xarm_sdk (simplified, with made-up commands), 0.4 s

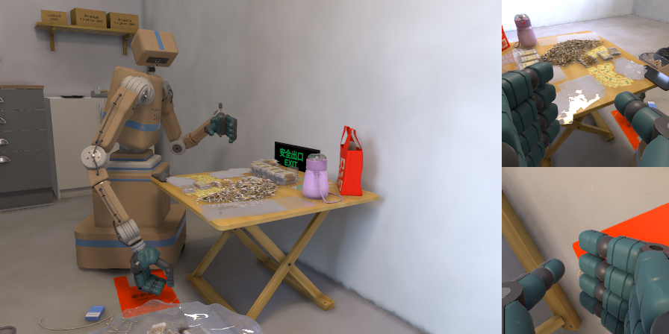R 252 -537 89, 47 -4 -88, -88 7 -47, 18, tips 0 -41 180, 43 3 176, 14 3 176, -14 3 176, -43 3 176. L 469 7 661, 9 -97 -24, -100 -9 0, 75, tips 0 52 180, 43 -49 184, 14 -49 184, -14 -49 184, -43 -49 184. Camera 591 -1979 883, 2 98 -20, 100 -1 1
right.set_servo_cartesian([252.2, -537.3, 88.5, -151.9, -0.2, -94.8])
right.set_gripper_position(99)
right.move_thumb(0.0, -40.8, 180.4)
right.move_index(42.7, 3.2, 175.8)
right.move_middle(14.2, 3.2, 175.8)
right.move_ring(-14.2, 3.2, 175.8)
right.move_little(-42.7, 3.2, 175.8)
left.set_servo_cartesian([469.0, 6.5, 661.5, -180.0, -76.1, -84.7])
left.set_gripper_position(408)
left.move_thumb(0.0, 51.9, 180.3)
left.move_index(42.7, -48.9, 183.5)
left.move_middle(14.2, -48.9, 183.5)
left.move_ring(-14.2, -48.9, 183.5)
left.move_little(-42.7, -48.9, 183.5)

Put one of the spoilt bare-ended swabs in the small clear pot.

right.set_servo_cartesian([253.0, -536.2, 83.7, -152.0, -0.1, -95.8])
right.set_gripper_position(69)
right.move_thumb(0.0, -41.2, 180.4)
right.move_index(42.7, -2.4, 174.4)
right.move_middle(14.2, -2.4, 174.4)
right.move_ring(-14.2, -2.4, 174.4)
right.move_little(-42.7, -2.4, 174.4)
left.set_servo_cartesian([468.9, 6.6, 661.5, -180.0, -76.1, -84.7])
left.move_thumb(0.0, 51.4, 180.0)
left.move_index(42.7, -49.4, 183.0)
left.move_middle(14.2, -49.2, 183.7)
left.move_ring(-14.2, -48.8, 183.1)
left.move_little(-42.7, -48.7, 184.0)
